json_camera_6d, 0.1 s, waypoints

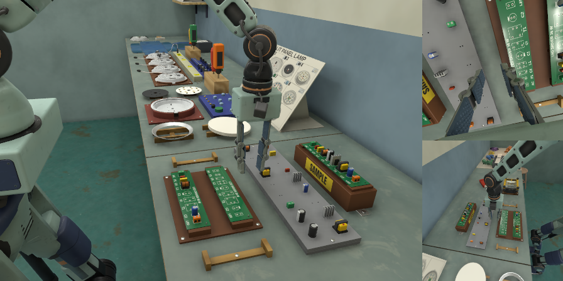R 97 53 764, -1 90 44, -97 10 -23, 37. Base. Camera 467, 0 -90 -45
{"arm": {"position": [0.097, 0.053, 0.764], "rotation": [0.246, 0.430, -0.869, -0.969, 0.099, -0.225], "gripper": 0.037}, "base": [0.000, 0.000, 0.000]}

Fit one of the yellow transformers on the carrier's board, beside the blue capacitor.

{"arm": {"position": [0.136, 0.045, 0.803], "rotation": [0.260, 0.430, -0.864, -0.966, 0.119, -0.231], "gripper": 0.037}, "base": [0.000, 0.000, 0.000]}
